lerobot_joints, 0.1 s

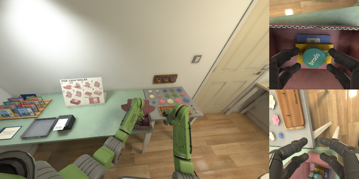R joints 4 -25 62 84 141 120 -45, 521 -223 158, 40 0 -92, -92 0 -40, 23, tips 18 -20 147, 18 19 146, -18 19 146, -18 -20 146. L joints -22 22 13 70 133 128 67, 555 8 53, 7 0 -100, -1 100 0, 56, tips 18 36 147, 18 -36 147, -18 -36 147, -18 35 146. Torso joints 744. Base. Camera 118 4 799, 75 5 -66, 6 -100 0
{"right_j1.pos": 4.4, "right_j2.pos": -25.0, "right_j3.pos": 61.7, "right_j4.pos": 84.2, "right_j5.pos": 141.1, "right_j6.pos": 119.9, "right_j7.pos": -44.9, "right_grip.pos": 19, "right_thumb_x.pos": 18.2, "right_thumb_y.pos": -20.0, "right_thumb_z.pos": 146.7, "right_index_x.pos": 18.4, "right_index_y.pos": 19.4, "right_index_z.pos": 146.3, "right_middle_x.pos": -18.4, "right_middle_y.pos": 19.3, "right_middle_z.pos": 146.2, "right_ring_x.pos": -18.4, "right_ring_y.pos": -19.8, "right_ring_z.pos": 146.3, "left_j1.pos": -22.4, "left_j2.pos": 22.1, "left_j3.pos": 13.5, "left_j4.pos": 69.9, "left_j5.pos": 133.0, "left_j6.pos": 127.5, "left_j7.pos": 67.2, "left_grip.pos": 45, "left_thumb_x.pos": 18.4, "left_thumb_y.pos": 35.8, "left_thumb_z.pos": 146.7, "left_index_x.pos": 18.4, "left_index_y.pos": -36.4, "left_index_z.pos": 146.6, "left_middle_x.pos": -18.4, "left_middle_y.pos": -36.0, "left_middle_z.pos": 146.8, "left_ring_x.pos": -18.4, "left_ring_y.pos": 35.2, "left_ring_z.pos": 146.3, "t1.pos": 744.0, "forward.pos": 0.0, "left.pos": 0.0, "turn_left.pos": 0.0}

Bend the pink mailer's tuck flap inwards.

{"right_j1.pos": 0.4, "right_j2.pos": -22.0, "right_j3.pos": 67.2, "right_j4.pos": 79.5, "right_j5.pos": 134.3, "right_j6.pos": 128.4, "right_j7.pos": -46.7, "right_grip.pos": 19, "right_thumb_x.pos": 18.2, "right_thumb_y.pos": -19.5, "right_thumb_z.pos": 147.2, "right_index_x.pos": 18.4, "right_index_y.pos": 19.8, "right_index_z.pos": 146.4, "right_middle_x.pos": -18.4, "right_middle_y.pos": 19.7, "right_middle_z.pos": 146.3, "right_ring_x.pos": -18.4, "right_ring_y.pos": -20.2, "right_ring_z.pos": 146.4, "left_j1.pos": -22.2, "left_j2.pos": 19.6, "left_j3.pos": 19.3, "left_j4.pos": 72.3, "left_j5.pos": 126.2, "left_j6.pos": 137.7, "left_j7.pos": 60.0, "left_grip.pos": 44, "left_thumb_x.pos": 18.1, "left_thumb_y.pos": 35.8, "left_thumb_z.pos": 147.0, "left_index_x.pos": 18.4, "left_index_y.pos": -36.3, "left_index_z.pos": 146.9, "left_middle_x.pos": -18.4, "left_middle_y.pos": -36.1, "left_middle_z.pos": 147.0, "left_ring_x.pos": -18.4, "left_ring_y.pos": 35.6, "left_ring_z.pos": 146.3, "t1.pos": 744.0, "forward.pos": 0.1, "left.pos": 0.0, "turn_left.pos": 0.0}
